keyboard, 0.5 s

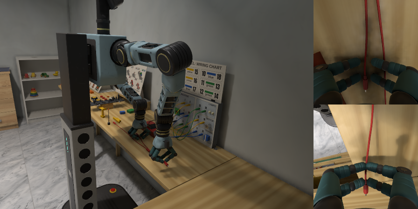R 52 546 811, 4 99 -9, 92 0 39, 0, tips 19 -6 110, 19 8 110, -19 9 109, -19 -9 109. L -77 600 1125, 1 100 -3, -91 0 -42, 18, tips 19 17 109, 19 -17 109, -19 -17 109, -19 17 109. Base. Camera 593, 2 31 95, 100 -5 0

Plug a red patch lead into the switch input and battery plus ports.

L> f1 x14 thumb 0 -8 0 index 0 8 0 middle 0 8 0 ring 0 -8 0
